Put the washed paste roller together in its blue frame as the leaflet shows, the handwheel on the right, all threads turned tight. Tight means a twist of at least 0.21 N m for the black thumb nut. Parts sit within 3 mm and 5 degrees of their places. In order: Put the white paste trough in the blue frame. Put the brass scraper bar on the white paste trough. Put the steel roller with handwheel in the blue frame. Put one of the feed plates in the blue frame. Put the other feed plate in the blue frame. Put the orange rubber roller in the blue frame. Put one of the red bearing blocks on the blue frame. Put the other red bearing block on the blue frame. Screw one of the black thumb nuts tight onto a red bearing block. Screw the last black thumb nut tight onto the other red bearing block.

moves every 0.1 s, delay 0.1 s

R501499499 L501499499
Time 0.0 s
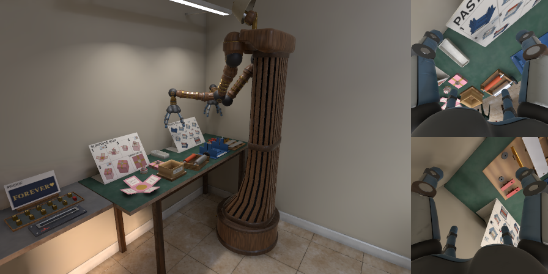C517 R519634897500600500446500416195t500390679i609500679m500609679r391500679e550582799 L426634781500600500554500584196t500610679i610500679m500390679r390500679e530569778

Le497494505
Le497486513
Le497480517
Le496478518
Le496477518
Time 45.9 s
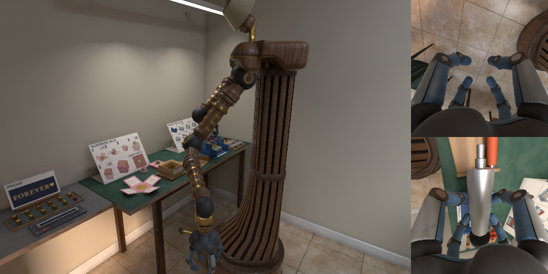C517 R505655746477596514478480596064t500458678i542504677m504542677r460497677e490582636 L498707453500600500455500589059t500540679i539500679m500461679r461500679e483603551

R522499545506504508500
R522499544505503508500
R523499544505503508500t501521491i474480487m482473487r524519488
R522501544506504509500
R521505540506504508500
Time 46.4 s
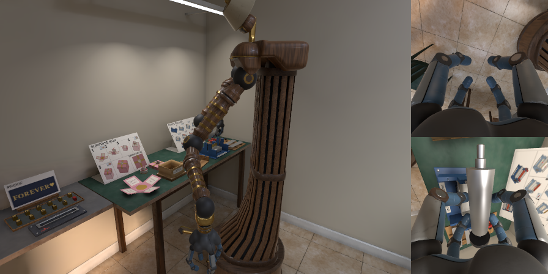C517 R516655771464590525488469594065t500458678i542504677m503542677r460497677e492599661 L498707453500600500455500589059t500540679i539500679m500461679r461500679e483603550

R515514529504502505500
R509522517503501503500
R504522507t501521491i474480488m481473487
R501517501
R501509500
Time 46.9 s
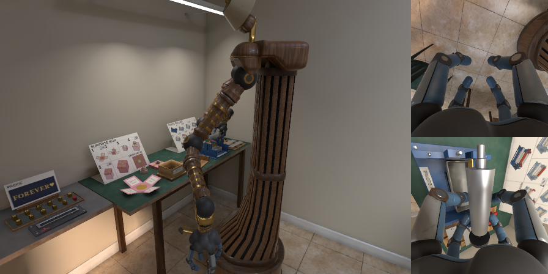C517 R521665783458586530493464593065t500458678i542504677m503542677r460497677e496607674 L498707453500600500455500589059t500540679i539500679m500461679r461500679e483603550

R501502500
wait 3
Rt501521491
Rt501521491
R501499500t501521491
R501500500t501521490m481473486
Rt501521490
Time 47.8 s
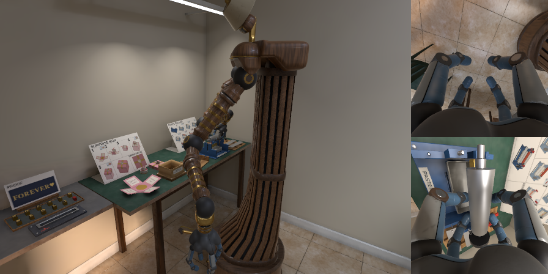C517 R521667783459586531494464593065t500458678i542504677m503542677r460497677e496607673 L498707453500600500455500589059t500540679i539500679m500461679r461500679e483603550

Rt501521490
Rt501521490
Rt501521491
R502504499503500498500t501521491
R502510499506500496500t501521491
R501512499505500497500t501521490
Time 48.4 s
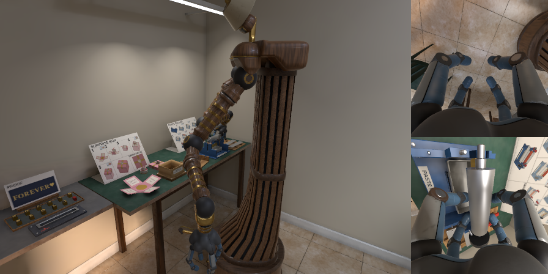C517 R521670783460586533493461592065t500458678i542504677m503542677r460497677e496606672 L498707453500600500455500589059t500540679i539500679m500461679r461500679e483603550

R501510500t501521490
R501507500t501521491
R501505499t501521491
R501505500499500500500t501521491
R501506500498500501500t501521491
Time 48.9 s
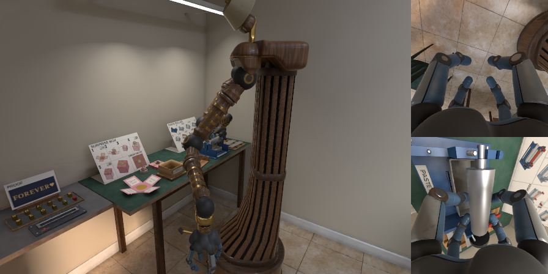C517 R521675782462585536492459591065t500458678i542504677m503542677r459497677e495605669 L498707453500600500455500589059t500540679i539500679m500461679r461500679e483603550

R501507500498500502500t501521490
R502508501498500502500t501521491
R502505501498500501500t501521491
Rt501521491
R501498500t501521491
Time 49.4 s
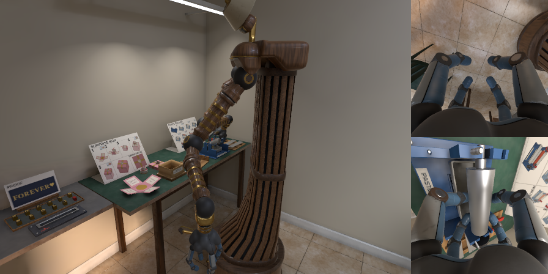C517 R521679782460586532493462592065t500458678i542504677m503542677r459497677e497607672 L498707453500600500455500589059t500540679i539500679m500461679r461500679e483603550

Rt501521491
Rt502521491
Rt502521491
R501499500t502521491
R501504500t502521491
R501510500t502521491
R502513500t502521491
R502513500t502521491
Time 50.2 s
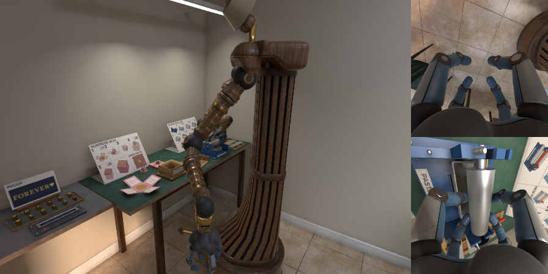C517 R521682782460586532493462592065t500458678i542504677m503542677r459497677e497607672 L498707453500600500455500589059t500540679i539500679m500461679r461500679e483603550

R501510500t502521491
R500509501t501517493i478485490m487476489r521514491
R501505501t501507498i492496498m496491497r508504498
Rt500499500i500500501m500501500r500501500
Rt500499500i501499500m500501500r499501500
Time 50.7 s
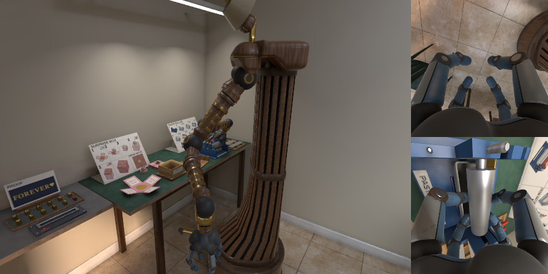C517 R521687782459585532493462592065t500458678i542505677m503542677r459496677e498608672 L498707453500600500455500589059t500540679i539500679m500461679r461500679e483603550

Rt500498499i502498500m499502500r498501499
Ri501498500
Ri502498500m500502500
R498500501t500498500i503498500m500503500r498504500
Rt500498500i504497500m500503500r497504500
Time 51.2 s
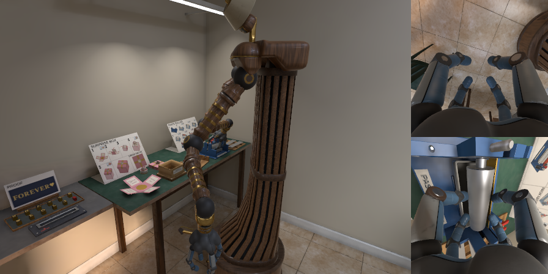C517 R521687782460586532493462592071t500454678i545506677m503544677r456494677e498608672 L498707453500600500455500589059t500540679i539500679m500461679r461500679e483603550

R498499501t500494501i507496501m499506501r492506501
Rt500493501i508495502m498505501r491507502
Rt500492502i504497502m498505501r491507502
Rt500491502i503499501m498504501r492505502
Rt500490502i502500500m499504500r493504501
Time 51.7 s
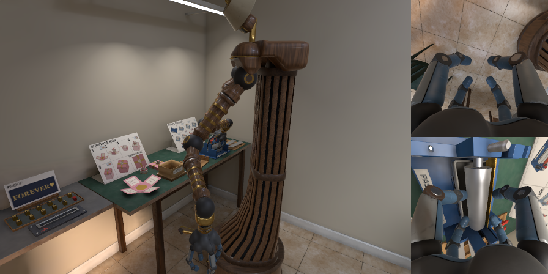C517 R521687782460586532493462592081t500450678i553500679m501551678r447500678e498608672 L498707453500600500455500589059t500540679i539500679m500461679r461500679e483603550

R499500500t500489502r494503501
Rt500487502i503500500m500504500r493502501
Rt500487501r495501500
R500501500t500487502i502500500r497499500
Rt500486501i503500500m500503500
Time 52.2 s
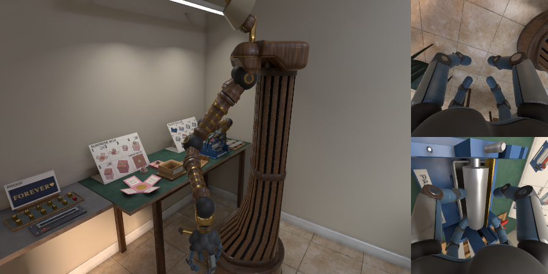C517 R521686783460586532493462592091t500445678i556500679m500556679r439503680e498608672 L498707453500600500455500589059t500540679i539500679m500461679r461500679e483603550

Rt500485502i503500500m500503500r498498500
Rt500485501i503500500m500503500
R501502499t500483501i504500500m500504500r497498499
R501502499t500483501
Rt500484501r500499499
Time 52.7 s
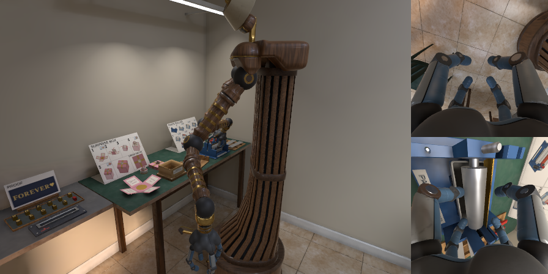C517 R520686783460586532493462592099t500440678i560500679m500559679r437501679e498608672 L498707453500600500455500589059t500540679i539500679m500461679r461500679e483603550

Rt500482501i503500500m500503500r500499500
Rr501500500
Rt500482501
hold
Rt500482502
Rt500481502
hold
R503503498
R504495498
R504485497
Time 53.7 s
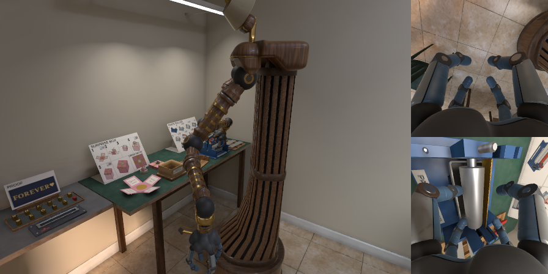C517 R520685783460586532494462592107t500436679i563500679m500563679r436500679e498608672 L498707453500600500455500589059t500540679i539500679m500461679r461500679e483603550

R502472498t500497500
R501462501t500498499i498500500m500498500r502500500
R504458506t500507499i492500500m500492500r508500500
R507459513499500499500t500511499i488500500m500488500r512500500
R516472525496500496500t500512500
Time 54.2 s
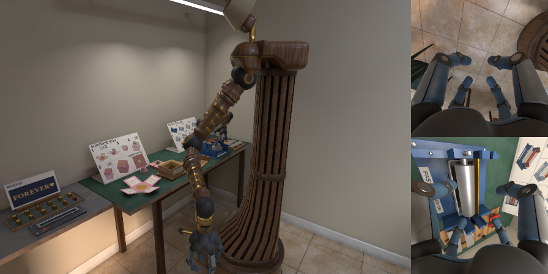C517 R521669783460586533493462592120t500422679i561500679m500561679r438500679e496606672 L498707453500600500455500589059t500540679i539500679m500461679r461500679e483603550

R525488537493499493500t500512500i495500500m500495500r505500500
R530498543492499492500t500512500i498500500m500498500r503500500
R530500543493499492500t500512500i499500500
R527500537495499493500t500504500r501500500
R523501530496500494500t500504499i491500498m500491498r509500498
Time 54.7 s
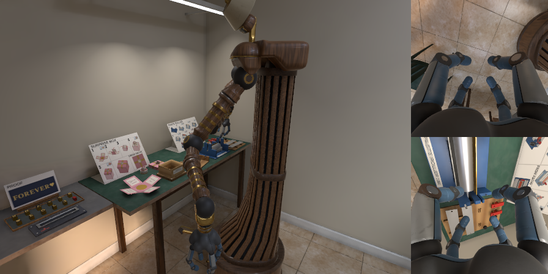C517 R534661801472594521488475596090t500442679i552500679m500552679r448500679e514620694 L498707453500600500455500589059t500540679i539500679m500461679r461500679e483603550

R520500528497500495500t500502500i499500500m500499500r500500501e537511529
R517500524497500495500t500504499i497500499m500497499r503500499e531507525
R515501520498500496500t500511498i489500497m500489497r511500497e510500523
R513501519499500497500t500503500i503500501m500503501r497500500e490493524
R512500520499500497500e481489527
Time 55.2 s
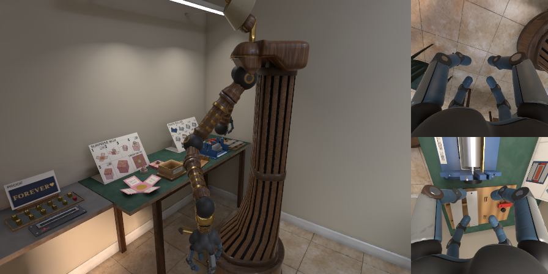C517 R545662815483598513485485598078t500449678i546500677m500546677r454500677e530624711 L499707453500600500455500589059t500540679i539500679m500461679r461500679e483603550

R513500522498500496500e478485531
R517501526497500494500e475479539
R521502531496500493500e474474546
R522509533495499492500e484476545
R522519533495499492500e499482538
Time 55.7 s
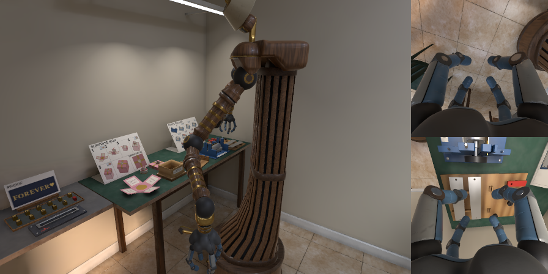C517 R554663827491599505483493598082t500449679i551500679m500551679r449500678e518615732 L498707453500600500455500589059t500540679i539500679m500461679r461500679e483603550

R518529526497500494500
R511535516
R505532508
R502524503502500499500
R500514500
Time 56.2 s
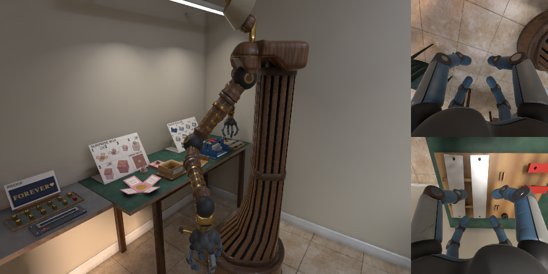C517 R562679839499600498483502598082t500449679i551500679m500551679r449500678e522610745 L499707454500600500455500589059t500540679i539500679m500461679r461500679e483603550

hold
R500500500
hold
hold
R501509500
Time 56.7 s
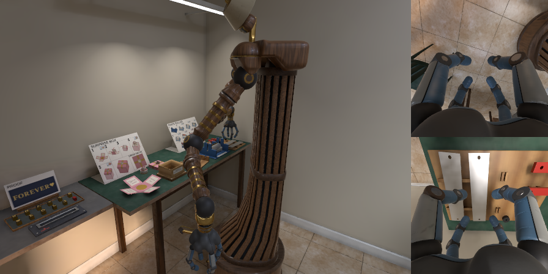C517 R562683839500600500483500598082t500449679i551500679m500551679r449500678e522611743 L498707453500600500455500589059t500540679i539500679m500461679r461500679e483603550

R501520499
R501527499
R500529500e503502500
R500524500e502501500
R501516500e502501499
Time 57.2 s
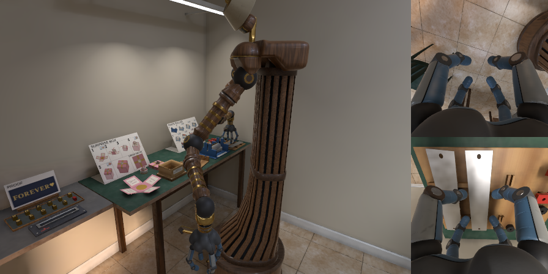C517 R562695839500600499482501598082t500449679i551500679m500551679r449500678e524612743 L499707453500600500455500589059t500540679i539500679m500461679r461500679e483603550

R501507499
R501502499
Rr498501501
Rt500498501
Rt500501501i497500500m500497500r500501501
Rt500504501i495500500m500495500r503501501
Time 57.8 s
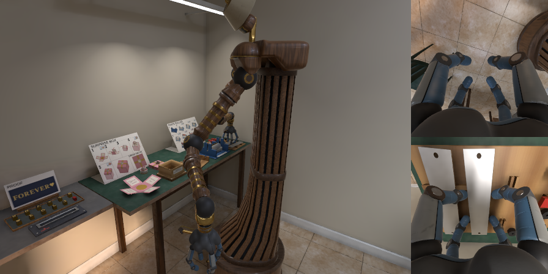C517 R562698839500600500482500598081t500450678i551500679m500551679r450499678e525612743 L498707453500600500455500589059t500540679i539500679m500461679r461500679e483603550

Rt500504500r504501501
Rt500503499i496500499m500496499r503501499
Rt500506498i491500497m500492497r508500497
Rt500508497i487500496m500488496r512500496
Rt500508497i487499496m499488496
Rt500508497i488498496r511502497
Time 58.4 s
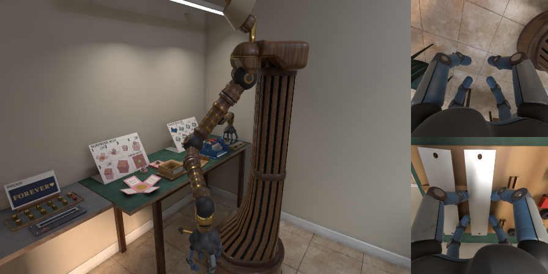C517 R562698839500600500483500598071t500454678i545501678m501545678r454499678e525612743 L498707453500600500455500589059t500540679i539500679m500461679r461500679e483603550

Ri489497496
Rt500507498i489496496m498491497r509503497
Rt500506498m497491497
Ri490495497
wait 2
R501498499t500507498r510504497
Ri489495496
hold
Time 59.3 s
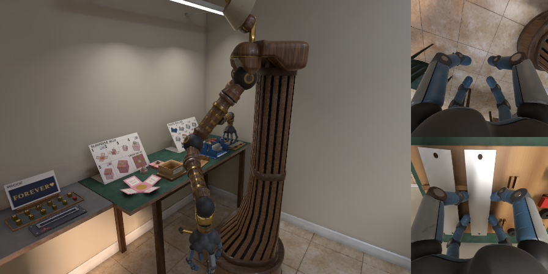C517 R562698839500600500483500598070t500455678i545501678m501544677r455498678e525612743 L498707453500600500455500589059t500540679i539500679m500461679r461500679e483603550

hold
R501492500
R501482500i489494497m496492498r509505497
R500470499
R500461499
R501455500i489493496
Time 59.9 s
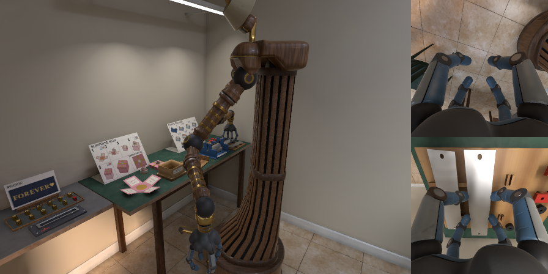C517 R562691839500600500483500598070t500455678i545501678m501544678r455499678e524612742 L498707454500600500455500589059t500540679i539500679m500461679r461500679e483603550

R501452498e489492505
R497455490t500506498i490493496m495492497e487495498
R493461480r508505497e488501487
R488475467e492510473
R485489458t500507498r509505497e495515461
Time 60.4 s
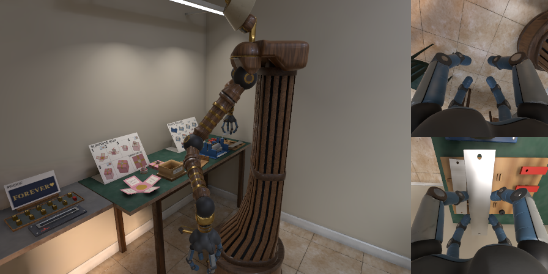C517 R560667835500600501483499598070t500454678i545500678m501544678r455499678e518611740 L498707454500600500455500589059t500540679i539500679m500461679r461500679e483603550

R485497457t500508497i488493496m495491497r510505496
R486500460499501501500e509517459
R487501464m494491497e512516462
R488500466r510505497e507510466
R488500468e491501471
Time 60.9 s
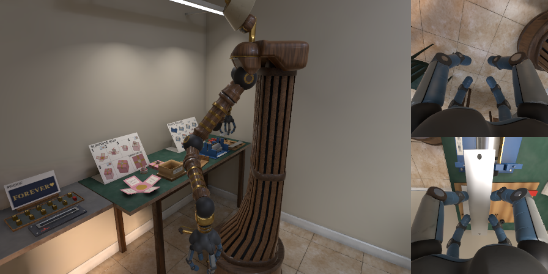C517 R551664813500600502484498599070t500454678i545500678m501544677r455499677e520620717 L498707453500600500455500589059t500540679i539500679m500461679r461500679e483603550

R488500466498501500500e471492473
R485500462e455483472
R483500459e447474471
R483501456498501500500e455474466
R484502455e470480460
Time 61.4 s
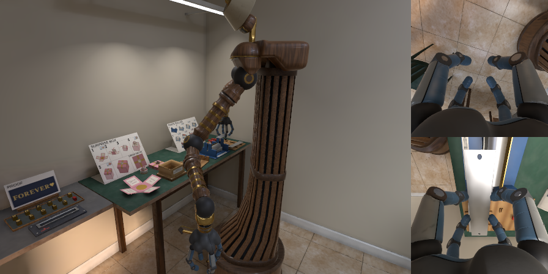C517 R544664793499600502484498599070t500454678i545500678m501544677r455499677e504614699 L498707453500600500455500589059t500540679i539500679m500461679r461500679e483603550

R485504457i488492496
R486510461498501499500
R491520473
R495527486
R499526496
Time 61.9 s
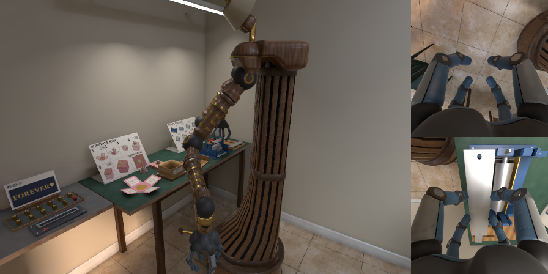C517 R535669772500600501486499599070t500454678i545500678m501544677r455499677e493605678 L499707453500600500455500589059t500540679i539500679m500461679r461500679e483603550

R500520500
R501510501m493491497
hold
hold
R501500500
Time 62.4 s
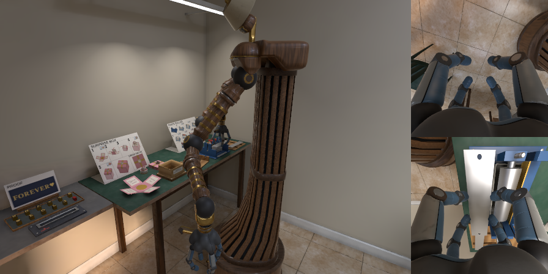C517 R535677771500600500486500599070t500454678i545500678m501544678r455499677e493605676 L498707453500600500455500589059t500540679i539500679m500461679r461500679e483603550

hold
R499504502
R497509504
R497511504499500501500
R498510503
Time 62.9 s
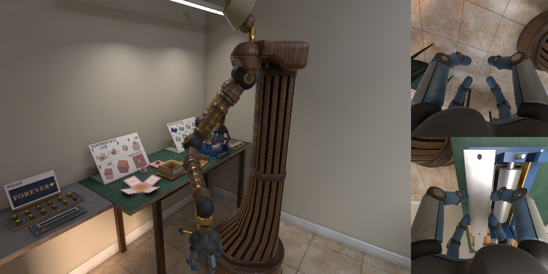C517 R534680771500600500486500599070t500454678i545500678m501544678r455499677e493605676 L498707453500600500455500589059t500540679i539500679m500461679r461500679e483603550

R500509502
R501508501
R501506501
hold
hold
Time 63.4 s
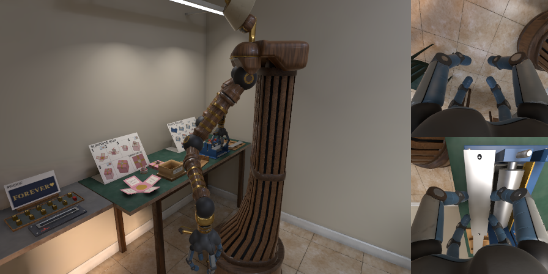C517 R533684772499600499486501599070t500454678i545500678m501544678r455499677e494606677 L498707453500600500455500589059t500540679i539500679m500461679r461500679e483603550

Rm492491497r511506497
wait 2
R501501502
hold
R502500501
hold
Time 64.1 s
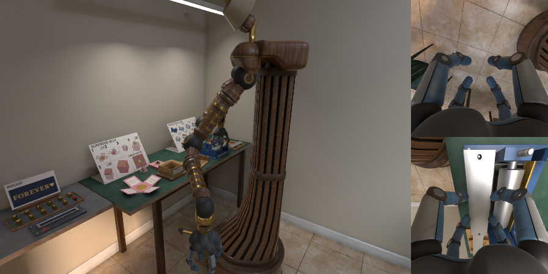C517 R533685772499600499486501599070t500454678i545500678m500544678r455499678e494606678 L498707453500600500455500589059t500540679i539500679m500461679r461500679e483603550

hold
R501502501
R501504501t500506498i491496497m496493498r508504497
R501503501t500502499i497498499m498498499r503502499
Rt500499500i501500500m500501500r499500500
Rt500499500r498500500
Rt500498500i502499500m499502500r498501500
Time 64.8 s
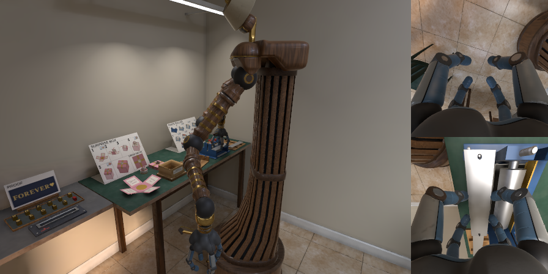C517 R533686772499600499486501599073t500453678i546501678m502545678r454498678e495607678 L498707453500600500455500589059t500540679i539500679m500461679r461500679e483603550

Rt500498500i502499500m499503500r497501500
Rt500495500i506499500m499506500r495501500
Rt500494501i507499501m499507501r494501501
Rt500496501i505500501
hold
hold
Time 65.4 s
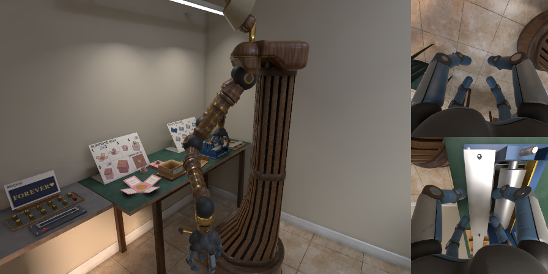C517 R533686772499600499486501599087t500446679i553500679m500553678r447499678e495607678 L498707453500600500455500589059t500540679i539500679m500461679r461500679e483603550

Rr499501500
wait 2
R501491500
R501479500
R501468501
R502461502t500502500i498500500m500498500r502500500
R505459506t500503499i496500499m500497499r503500499
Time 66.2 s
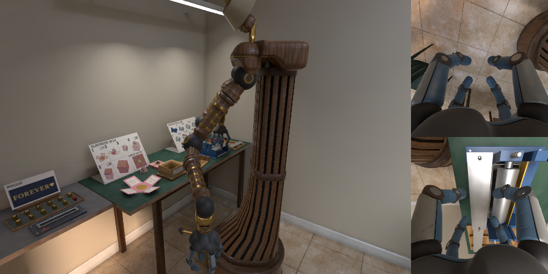C517 R533675772499600500486500599087t500446679i554500679m500553679r446500679e493605678 L498707453500600500455500589059t500540679i539500679m500461679r461500679e483603550

R511461513t500506498i491500497m500492498r508500498
R521476526t500501500i499500500m500500501r500500501
R530492536500501500500t500503500i495500500m500496500r504500500
R534500541t500498501i504500501m500503501r498500501
R534501541
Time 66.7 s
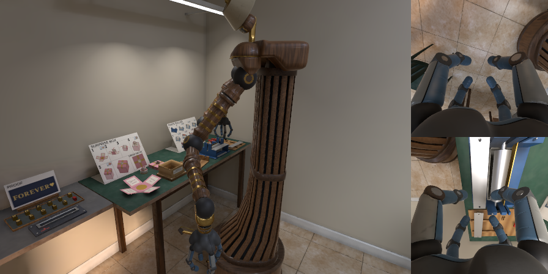C517 R541661782500600499486500599080t500450678i549500678m500550678r450500678e497610691 L498707453500600500455500589059t500540679i539500679m500461679r461500679e483603550

R532501538i504500501
R530501535501501500500e526510536
R528501534e523507533
R527501533
R527502533502501500500e510496535
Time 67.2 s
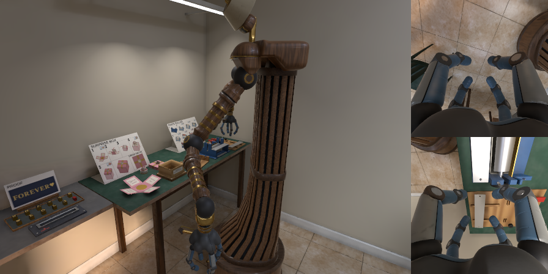C517 R558662802500600498487502599082t500449679i552500679m500551678r449500678e512617715 L499707453500600500455500589059t500540679i539500679m500461679r461500679e483603550

R528503534e497485542
R529505535e487475548
R527512534502501500500e490475546
R525522531e503485534
R519531522e511497517
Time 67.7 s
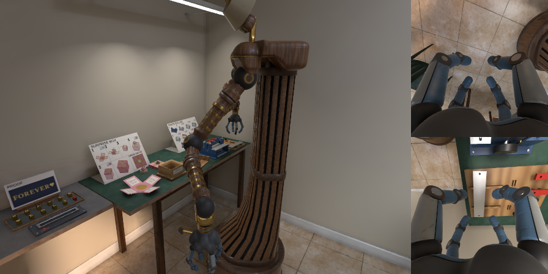C517 R572665821499600499489501599082t500449679i552500679m500551678r449500678e512608740 L498707453500600500455500589059t500540679i539500679m500461679r461500679e483603550

R512536513e511503504
R506532506502501499500
R502524501
R500514499
hold
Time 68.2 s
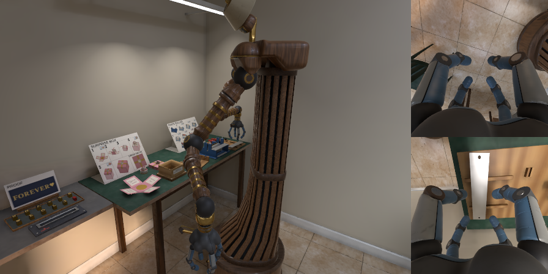C517 R578682828499600499490501599082t500449679i552500679m500551678r449500678e517608745 L499707453500600500455500589059t500540679i539500679m500461679r461500679e483603550

hold
hold
R501500500
hold
R501503500
R502512500
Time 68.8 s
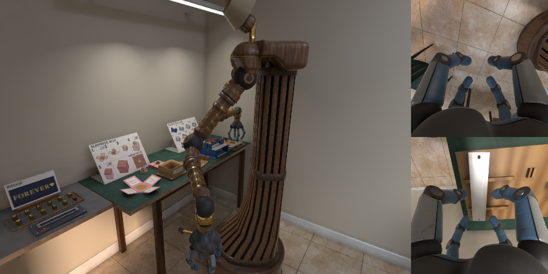C517 R578683828500600500490500599082t500449679i552500679m500551678r449500678e517608744 L498707453500600500455500589059t500540679i539500679m500461679r461500679e483603550

R502521499
R501528499
R501528499
R501522500e503501500
R501513500
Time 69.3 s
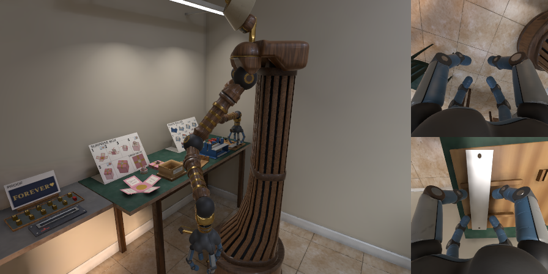C517 R578695828500600500490500599082t500449679i552500679m500551678r449500678e521611743 L498707453500600500455500589059t500540679i539500679m500461679r461500679e483603550

R500505500m499502501
R501504499m498504502
Rt500498501m498505503
R501503499499501500500m497506503
Rt500497501m497507503
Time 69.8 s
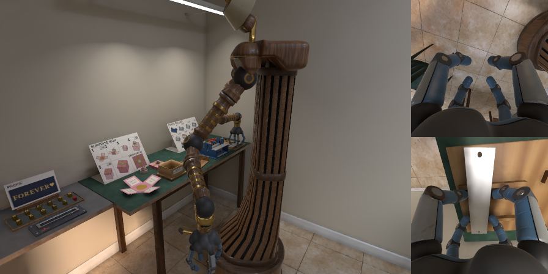C517 R578697828500600501490499599077t500451678i552500679m502547678r449500678e521610743 L498707453500600500455500589059t500540679i539500679m500461679r461500679e483603550

hold
R501504500t500496501m496508503
R501505500m496509503
R501506500t500503501i495500500m497500502r503500501
Ri494500500m498499501r504500501
Rt500503500r505500500
R501502500t500502499i496500499m498497499r504500499
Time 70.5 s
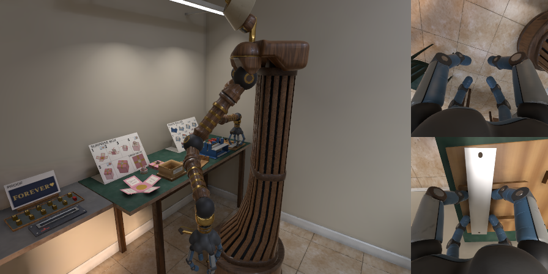C517 R578698828500600501489499599073t500453679i549500679m502546679r451500679e521611743 L498707453500600500455500589059t500540679i539500679m500461679r461500679e483603550

Rt500506497i493499497m498494498r508500497
Rt500507498i492499497m497493498
Rt500506498m497493498r508501497
Rt500507498i490498497m497490497r509502497
hold
R501497500
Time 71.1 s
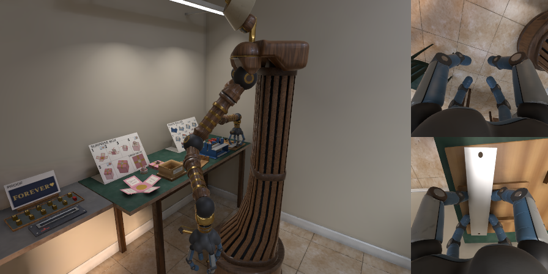C517 R578699828500600500490500599069t500455678i546501678m502543678r454499678e521611743 L498707453500600500455500589059t500540679i539500679m500461679r461500679e483603550

R501490500i491497497m497492498
R500480500
R500469500
R501461500i492496498r507503498e490493504
R501455500t500506498e488491507
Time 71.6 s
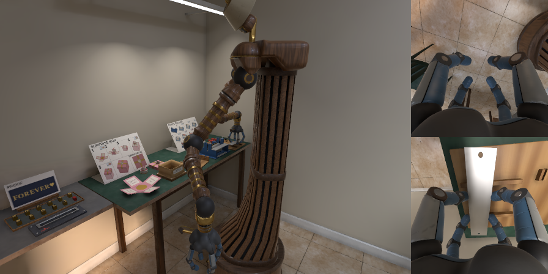C517 R578691828500600500490500600069t500455678i545501678m502543678r454499678e519610743 L498707454500600500455500589059t500540679i539500679m500461679r461500679e483603550

R498453498m497493498e488491506
R492455495499500500500i492496497e486492501
R482463491e483494493
R469477486498499498500e479498482
R460489482497499498500e477501473
